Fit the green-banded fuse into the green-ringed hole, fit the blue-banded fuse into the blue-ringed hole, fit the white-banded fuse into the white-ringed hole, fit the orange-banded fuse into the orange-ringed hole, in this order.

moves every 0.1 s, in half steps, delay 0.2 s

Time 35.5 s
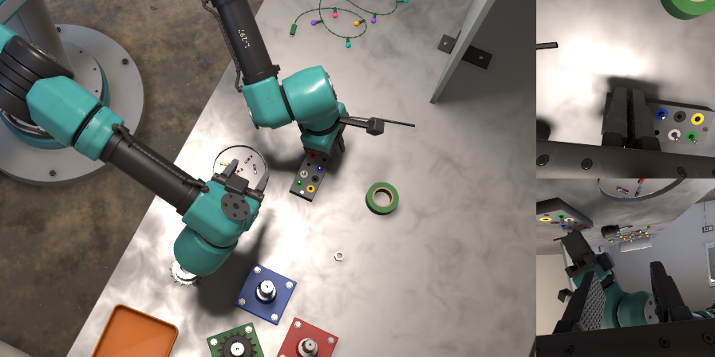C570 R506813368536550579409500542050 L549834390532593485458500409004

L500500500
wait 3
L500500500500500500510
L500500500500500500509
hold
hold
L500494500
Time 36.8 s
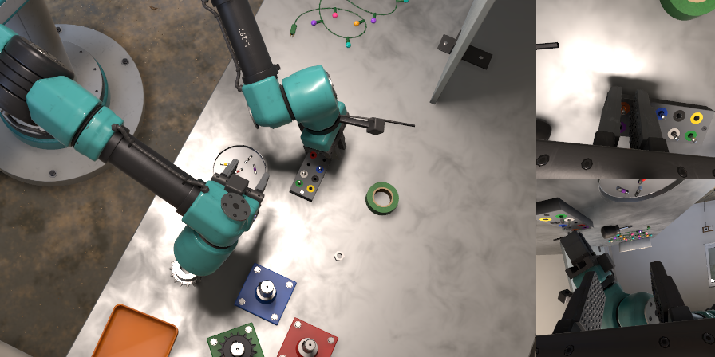C570 R506813368536550579409500542050 L549830390532593485458500409013

L450436506
L450446506
L458458504
L471472504
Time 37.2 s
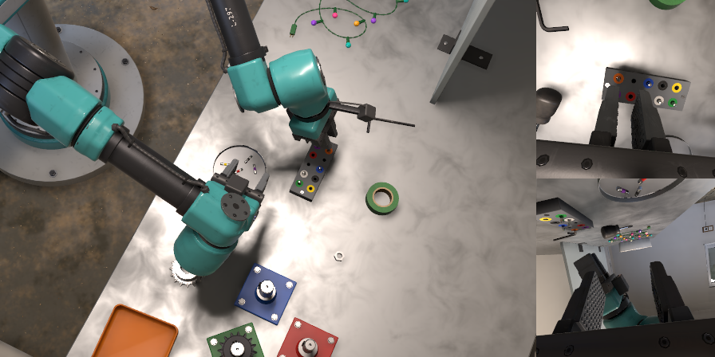C570 R506813368536550579409500542050 L540818391533593484458500409026

L485488501502500500500
hold
hold
hold
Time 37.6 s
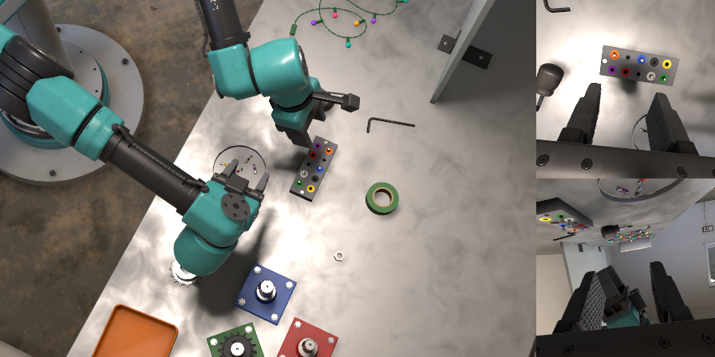C570 R506813368536550579409500542050 L535813391533593485458500409050

hold
hold
hold
hold
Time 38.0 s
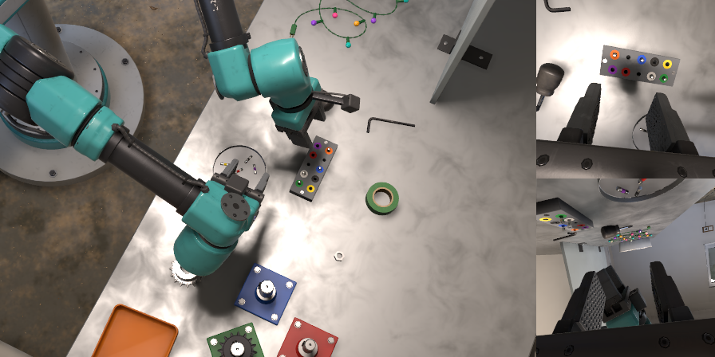C570 R506813368536550579409500542050 L535813391533593485458500409050

hold
hold
hold
hold
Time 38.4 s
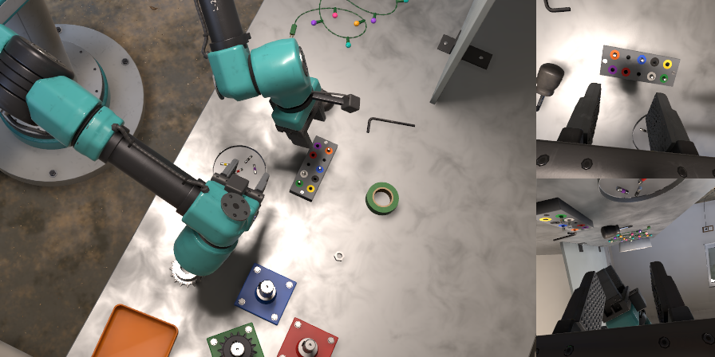C570 R506813368536550579409500542050 L535813391533593485458500409050

done
